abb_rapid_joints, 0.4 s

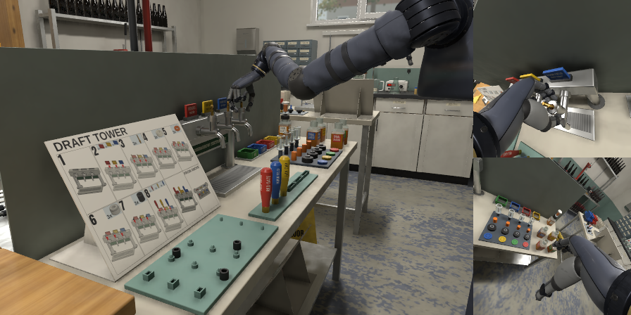R joints 111 94 -89 129 -99 78 -144, 420 -379 1226, 0 0 -100, 100 0 0, 96, tips 15 -12 123, 21 106 124, 4 106 125, -13 107 122, -28 104 102. L joints 60 7 -37 61 -1 -103 76, 699 191 1067, 1 -1 -100, -54 -84 0, 30, tips 15 -24 124, 24 -69 125, 6 -69 126, -10 -40 66, -21 -39 60. Torso joints 823. Base. Camera -282 1060 1233, 73 -63 -26, -65 -76 0
T_ROB_R: MoveAbsJ [110.8,93.6,-88.9,128.6,-98.8,77.7,-144.0], vmax, fine, tool0;
T_ROB_R: g_MoveTo 96.0;
T_ROB_R: Set_thumb [15.0,-12.0,123.1];
T_ROB_R: Set_index [21.1,105.6,124.2];
T_ROB_R: Set_middle [4.0,106.3,125.3];
T_ROB_R: Set_ring [-12.5,106.7,121.6];
T_ROB_R: Set_little [-28.1,104.4,102.2];
T_ROB_L: MoveAbsJ [60.4,6.6,-37.4,60.8,-0.6,-103.3,76.2], vmax, fine, tool0;
T_ROB_L: g_MoveTo 29.8;
T_ROB_L: Set_thumb [15.1,-23.9,124.0];
T_ROB_L: Set_index [24.2,-68.7,125.2];
T_ROB_L: Set_middle [6.2,-68.7,125.6];
T_ROB_L: Set_ring [-9.9,-39.9,65.9];
T_ROB_L: Set_little [-21.3,-39.1,59.6];
Set_torso [822.7];
Set_base [0.0,0.0,0.0];

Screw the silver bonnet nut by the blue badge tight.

T_ROB_R: MoveAbsJ [110.8,93.8,-88.8,128.8,-98.7,77.7,-144.0], vmax, fine, tool0;
T_ROB_L: MoveAbsJ [68.3,-1.2,-37.0,40.3,-3.8,-109.0,95.6], vmax, fine, tool0;
T_ROB_L: g_MoveTo 11.8;
T_ROB_L: Set_thumb [15.0,-28.4,123.6];
T_ROB_L: Set_index [23.7,-64.7,125.3];
T_ROB_L: Set_middle [6.3,-63.9,124.7];
T_ROB_L: Set_ring [-10.4,-40.0,65.6];
T_ROB_L: Set_little [-21.5,-39.2,59.7];
